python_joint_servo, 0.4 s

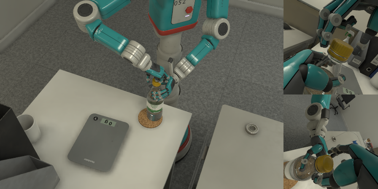R joints 26 77 -41 116 98 -52 -46, 271 -192 959, 0 0 -100, 34 94 0, 46, tips 10 3 82, 16 59 83, 4 59 83, -6 26 43, -14 26 39. L joints 31 -2 -80 63 56 12 58, 270 -205 910, -19 -97 -17, -98 19 -1, 24, tips 13 -12 82, 14 -44 82, 4 -49 82, -8 -56 81, -17 -62 71. Torso joints 439. Camera 901 -505 1732, -59 24 -77, 37 93 0
right.servo_j([0.461, 1.349, -0.713, 2.032, 1.710, -0.906, -0.810])
right.gripper.move(0.046)
right.move_thumb(0.010, 0.003, 0.082)
right.move_index(0.016, 0.059, 0.083)
right.move_middle(0.004, 0.059, 0.083)
right.move_ring(-0.006, 0.026, 0.043)
right.move_little(-0.014, 0.026, 0.039)
left.servo_j([0.548, -0.027, -1.392, 1.103, 0.977, 0.201, 1.010])
left.gripper.move(0.024)
left.move_thumb(0.013, -0.012, 0.082)
left.move_index(0.014, -0.044, 0.082)
left.move_middle(0.004, -0.049, 0.082)
left.move_ring(-0.008, -0.056, 0.081)
left.move_little(-0.017, -0.062, 0.071)
torso.move(0.439)

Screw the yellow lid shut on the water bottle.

right.servo_j([0.463, 1.349, -0.712, 2.031, 1.711, -0.908, -0.811])
right.move_index(0.016, 0.060, 0.083)
right.move_ring(-0.006, 0.026, 0.044)
left.servo_j([0.549, -0.028, -1.397, 1.094, 0.980, 0.202, 1.019])
left.gripper.move(0.005)
left.move_thumb(0.013, -0.046, 0.066)
left.move_index(0.013, -0.027, 0.076)
left.move_middle(0.003, -0.035, 0.078)
left.move_ring(-0.008, -0.048, 0.079)
left.move_little(-0.019, -0.055, 0.073)
